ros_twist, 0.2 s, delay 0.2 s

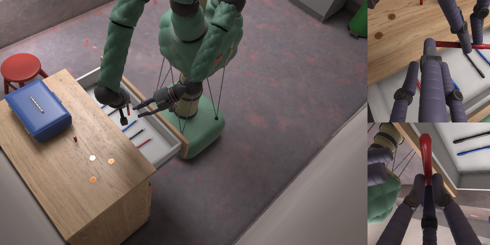R 122 -562 910, -26 47 -85, 1 -87 -48, 11. L 195 -553 919, -43 -75 -50, -87 22 44, 32. Camera 749 -964 1931, -33 43 -84, 67 73 11

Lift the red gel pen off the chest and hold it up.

right_twist: {linear: {x: 0.000, y: -0.005, z: 0.002}, angular: {x: 0.00, y: 0.00, z: 0.00}}
right_gripper: {position: 0.000}
left_twist: {linear: {x: -0.058, y: -0.033, z: -0.031}, angular: {x: -0.04, y: -0.06, z: 0.00}}
left_gripper: {position: 0.032}
